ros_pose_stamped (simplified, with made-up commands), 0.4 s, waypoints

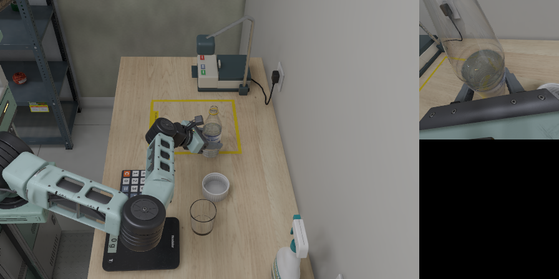R 775 142 105, 77 36 -53, 43 -90 0, 58. Camera 661 -760 1107, 7 67 -74, 100 -6 5
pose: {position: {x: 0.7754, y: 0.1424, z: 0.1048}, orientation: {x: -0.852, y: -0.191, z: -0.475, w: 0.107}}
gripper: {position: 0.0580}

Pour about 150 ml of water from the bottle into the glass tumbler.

pose: {position: {x: 0.7618, y: 0.1279, z: 0.1129}, orientation: {x: -0.849, y: -0.201, z: -0.476, w: 0.115}}
gripper: {position: 0.0539}
